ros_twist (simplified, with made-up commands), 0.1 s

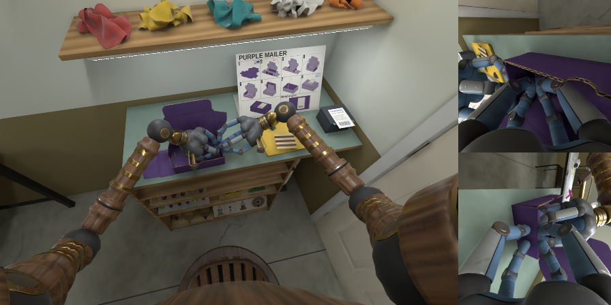R 608 -51 924, -7 86 -50, 67 41 61, 31, tips 0 -26 180, 24 0 179, 0 24 179, -28 0 180. L 605 -15 887, 13 -65 -74, -69 48 -54, 0, tips 0 12 180, 6 1 178, -3 -8 178, -10 3 180. Base. Head -7 57. Camera 105 -10 1643, 53 -7 -84, -13 -99 0

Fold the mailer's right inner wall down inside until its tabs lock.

right_twist: {linear: {x: 0.026, y: -0.020, z: 0.009}, angular: {x: 0.01, y: 0.00, z: -0.07}}
right_gripper: {position: 0.030}
right_thumb: {thumb_x: 0.000, thumb_y: -0.029, thumb_z: -0.002}
right_index: {index_x: 0.034, index_y: 0.002, index_z: -0.003}
right_middle: {middle_x: -0.001, middle_y: 0.030, middle_z: -0.002}
right_ring: {ring_x: -0.032, ring_y: 0.001, ring_z: -0.002}
left_twist: {linear: {x: 0.027, y: 0.011, z: 0.001}, angular: {x: 0.01, y: 0.01, z: -0.04}}
left_gripper: {position: 0.000}
left_thumb: {thumb_x: 0.000, thumb_y: 0.000, thumb_z: 0.000}
left_index: {index_x: 0.000, index_y: 0.000, index_z: 0.000}
left_middle: {middle_x: 0.000, middle_y: 0.000, middle_z: 0.000}
left_ring: {ring_x: 0.000, ring_y: 0.000, ring_z: 0.000}
cmd_vel: {linear: {x: 0.000, y: 0.000}, angular: {z: 0.00}}
head: {pan: 0.00, tilt: 0.00}
